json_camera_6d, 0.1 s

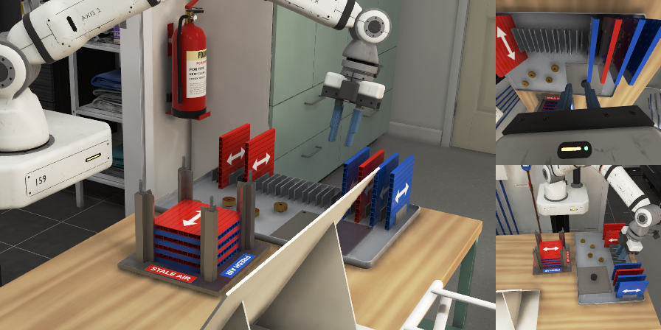R 184 -53 1514, -23 96 16, 90 27 -33, 23. Base. Camera 643, 3 -94 -35
{"arm": {"position": [0.184, -0.053, 1.514], "rotation": [0.362, -0.071, 0.930, 0.904, 0.272, -0.331], "gripper": 0.023}, "base": [0.000, 0.000, 0.000]}

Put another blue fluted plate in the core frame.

{"arm": {"position": [0.209, -0.049, 1.526], "rotation": [0.472, -0.114, 0.874, 0.871, 0.215, -0.442], "gripper": 0.023}, "base": [0.000, 0.000, 0.000]}
